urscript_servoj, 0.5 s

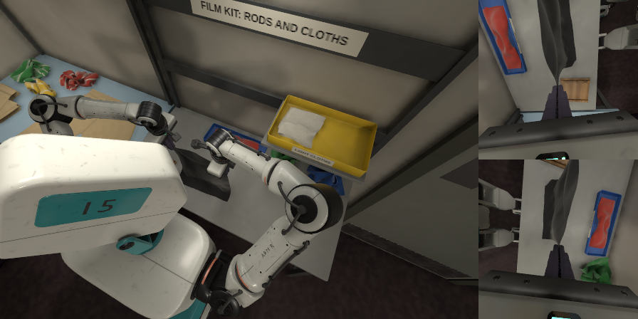R joints 141 20 -120 112 126 -62 -16, 389 -45 225, 14 8 -99, 99 -1 14, 2. L joints 125 46 -104 120 -74 93 -20, 395 211 226, 15 14 -98, -99 1 -15, 2. Torso joints 327. Base. Camera 77 -259 973, 44 22 -87, 43 -90 -1
servoj([2.4557, 0.3458, -2.0960, 1.9589, 2.2059, -1.0855, -0.2794]) # right
rq_move(251) # right
servoj([2.1835, 0.8093, -1.8221, 2.0985, -1.2967, 1.6250, -0.3487]) # left
rq_move(251) # left
set_torso([0.327])
set_base([0.000, 0.000, 0.0000])

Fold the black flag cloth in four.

servoj([2.3885, 0.2989, -2.1871, 1.9674, 2.0154, -0.9344, -0.2036]) # right
rq_move(255) # right
servoj([2.0868, 0.8049, -1.8827, 2.1082, -1.5106, 1.5070, -0.3139]) # left
rq_move(255) # left
set_base([0.000, 0.000, -0.0003])
